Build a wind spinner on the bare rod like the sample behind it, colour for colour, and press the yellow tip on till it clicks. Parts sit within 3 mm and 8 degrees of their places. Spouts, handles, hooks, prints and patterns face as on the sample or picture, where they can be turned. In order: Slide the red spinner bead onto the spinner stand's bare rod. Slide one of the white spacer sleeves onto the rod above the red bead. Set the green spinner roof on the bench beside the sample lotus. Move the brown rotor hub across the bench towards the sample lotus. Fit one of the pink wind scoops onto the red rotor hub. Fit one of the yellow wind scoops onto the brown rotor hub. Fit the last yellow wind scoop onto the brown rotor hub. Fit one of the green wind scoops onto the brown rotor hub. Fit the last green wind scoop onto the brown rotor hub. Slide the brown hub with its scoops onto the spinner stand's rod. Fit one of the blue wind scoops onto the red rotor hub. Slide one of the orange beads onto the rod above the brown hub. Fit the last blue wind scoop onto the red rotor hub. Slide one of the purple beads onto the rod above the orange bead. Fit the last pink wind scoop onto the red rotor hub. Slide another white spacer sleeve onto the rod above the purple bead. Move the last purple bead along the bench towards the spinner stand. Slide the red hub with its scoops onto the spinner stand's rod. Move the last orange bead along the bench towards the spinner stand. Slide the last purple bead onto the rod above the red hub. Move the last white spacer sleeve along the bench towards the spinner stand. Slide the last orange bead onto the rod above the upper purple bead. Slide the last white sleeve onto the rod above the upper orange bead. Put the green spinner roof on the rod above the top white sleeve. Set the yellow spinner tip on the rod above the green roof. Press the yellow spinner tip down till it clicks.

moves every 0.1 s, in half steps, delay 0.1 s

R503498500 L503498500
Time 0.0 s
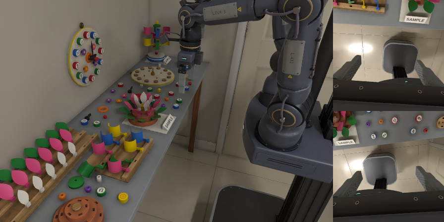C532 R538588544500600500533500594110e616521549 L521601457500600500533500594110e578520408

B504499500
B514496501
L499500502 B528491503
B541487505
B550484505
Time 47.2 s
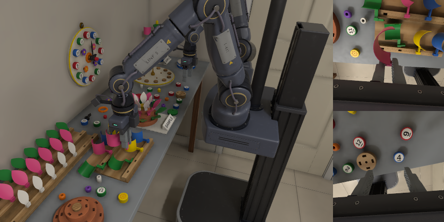C532 R536648579500600500546500589063e583526591 L472634422503600499533500594013e530525431

R553486589500520500500 L498466595500506500500
R553486589500520500500 L497482602500506500500
R554486588501520498500 L497494602502506501500
R554486588503520500500 L497498602502506501500
R554486588502520501500 L496500604502506501500
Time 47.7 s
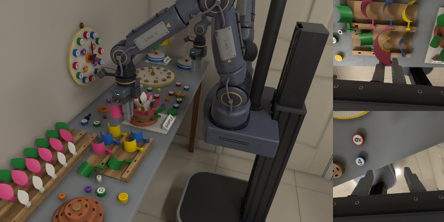C532 R550645604500600499563500578063e595523587 L471628449503600499538500593013e531523437

R553486586500520500500 L496500607502506501500
R548488577501518498500 L496498604502506501500
R539490562501514498500 L497498602502506501500
R529492543500510500500 L497500602502506501500
R517494527502506501500 L496500604502506501500
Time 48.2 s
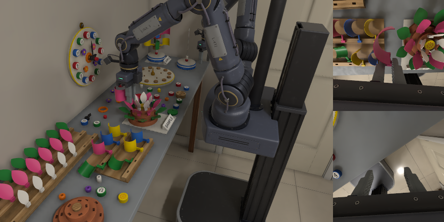C532 R562642624500600499575500567063e597523587 L469628478502600499543500590013e523525448

R508496512 L496498604502506501500
L497498602502506501500
L496498601502506501500
L496500601502506501500e482520568
L497500602502506501500
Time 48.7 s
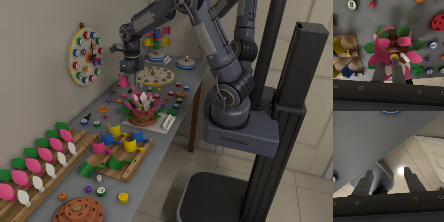C532 R564641627499600500576500565063e597523587 L468628508501600499548500588013e517529465

L496500604502506501500
L496504601502506501500
L496512601502506501500
L498528595502506501500
L498546587502506501500
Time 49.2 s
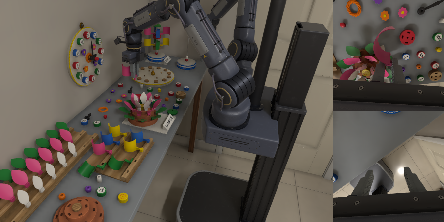C532 R564641627499600500576500565063e597523587 L467630537501600499553500585013e512539485

L497568566
L498584548502502501500
L498582527
L499572510
L500552503
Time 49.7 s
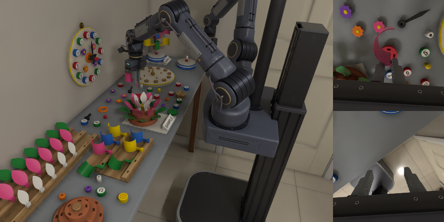C532 R564641627499600500576500565063e597523587 L466650551500600499556500583013e507553498

L501530498
hold
L501502496
hold
hold
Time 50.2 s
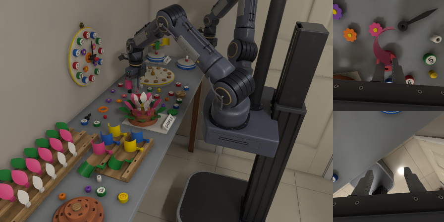C532 R564641627499600500576500565063e597523587 L466656552500600500556500583013e506555499

hold
hold
R501498496
L501498496
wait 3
L501506498502502501500
L500512497
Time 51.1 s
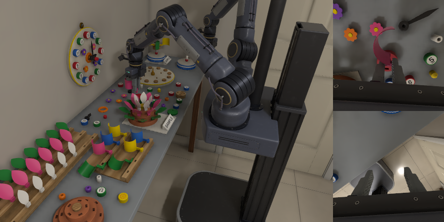C532 R564641627499600500576500565063e597523587 L466656551500600500556500583013e506555499

L500514497
L501514498500502500500
L501514498
L501512498
L500516497
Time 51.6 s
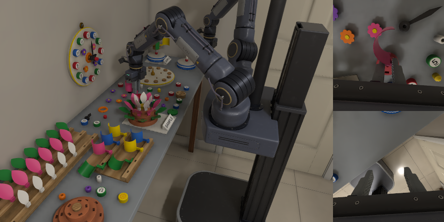C532 R564641627499600500576500565063e597523587 L466660551500600500557500582013e505557500

L501522496
R500500497 L503524497
L503524497
hold
hold
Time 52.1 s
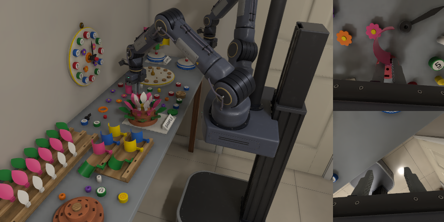C532 R564641627499600500576500565063e597523587 L466663551499600500557500582013e504559500

L501518496
hold
L501516496
L501508496
L503500497500500500510
L503498497500500500507
hold
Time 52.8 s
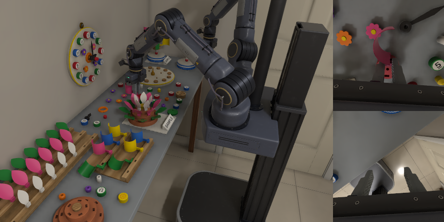C532 R564642627500600500576500565063e597524587 L466663551499600500557500582015e505559500

hold
hold
hold
hold
hold
L500488497
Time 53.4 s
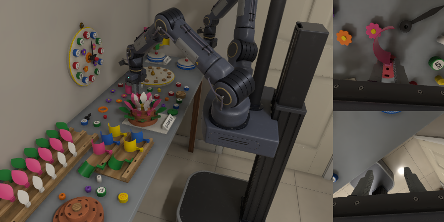C532 R564641627499600500576500565063e597523587 L466663551499600500557500582020e505558500

L500472497
L501448498
L501428496
L501412483500498500500
L502402470
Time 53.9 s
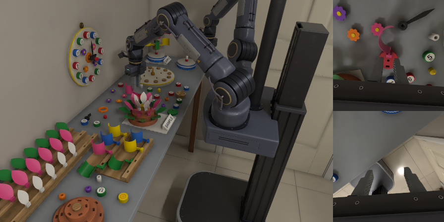C532 R564642627499600500576500565063e597523587 L466648550499600501557500582020e508550495

L501408449500496497500
L500420429500494497509
L497444411498492499500
L497462398498492499500
L498480391497492497500
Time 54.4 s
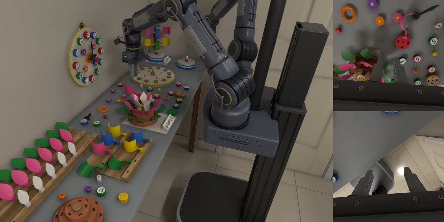C532 R564641627499600500576500565063e597523587 L465629530501600500552500586029e513535478

L498492391498492496500
R501498498 L498498394500490497500
L498500391498490499500
L499498392497492497500
L499498389497492497500
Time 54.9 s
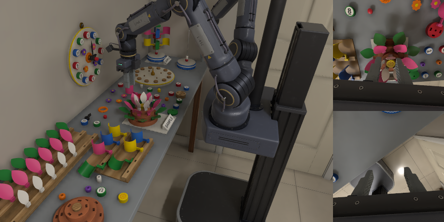C532 R564641627499600500576500565063e597523587 L464628500503600499544500590029e516529461

L497502388500490497500
L498508391500490497500
L498524394497492497500
L497542404497492497500
L499564421498492499500
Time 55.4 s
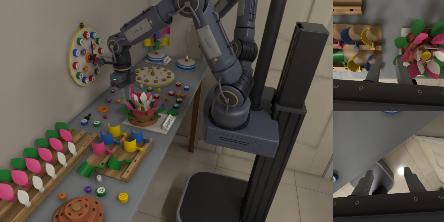C532 R564641627499600500576500565063e597523587 L463634471506600498536500593029e518528448

L499580442
L501584464500498500500
L501574480
L502554491
L501532498
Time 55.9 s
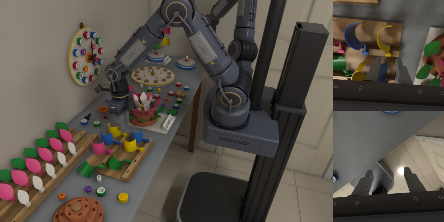C532 R564641627499600500576500565063e597523587 L463654462506600498534499594029e508535448

L502514501
hold
L501498498
hold
L501500498
L501508498500498500500
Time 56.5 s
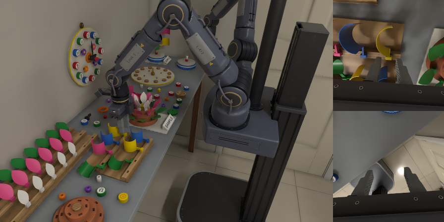C532 R564641627499600500576500565063e597523587 L463656462506600498534500594029e507536449

L501516498
L501522498
L504524498
L504522498502498501500
L503516500
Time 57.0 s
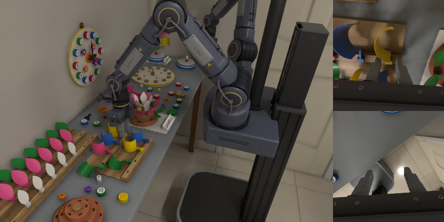C532 R564641627499600500576500565063e597523587 L464662462506600499533499594029e503539449

hold
hold
L501498498500500500471
hold
hold
hold
